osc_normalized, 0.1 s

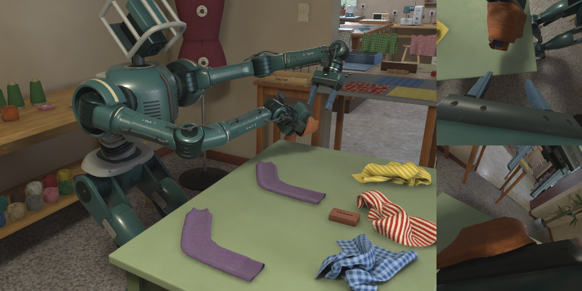R 537 293 904, 25 87 -43, 61 20 77, 4. L 529 397 956, -14 -45 -88, -95 30 0, 70. Base. Camera 1035 -1054 1362, -51 78 -35, 84 54 -2

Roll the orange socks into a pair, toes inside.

[-0.001, 0.001, -0.003, -0.009, -0.013, 0.002, 0.99, 0.000, 0.000, 0.000, 0.000, 0.000, 0.000, -0.27, 0.000, 0.000, 0.000]
